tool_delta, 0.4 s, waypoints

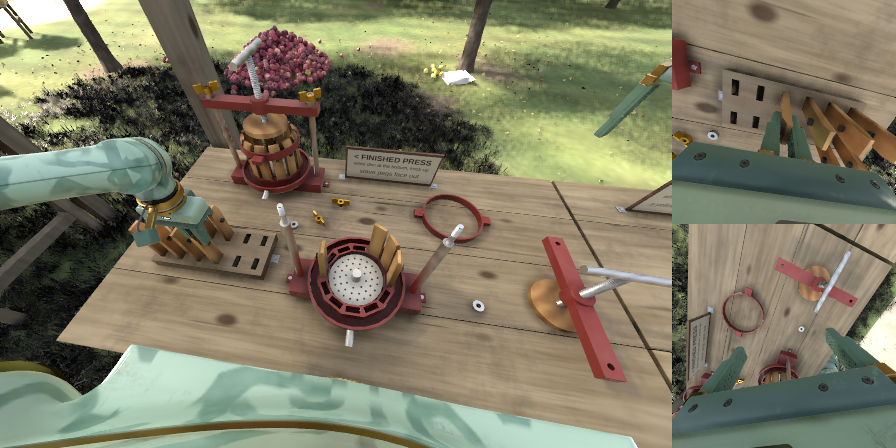R 441 197 270, 0 100 0, 43 0 -90, 110. L -307 439 280, 0 100 0, -99 0 14, 11. Base. Head 9 54. Camera 1369, 0 81 59, 100 0 0

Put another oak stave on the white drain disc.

R500501500500500500500 L495478444499501499489 E499500
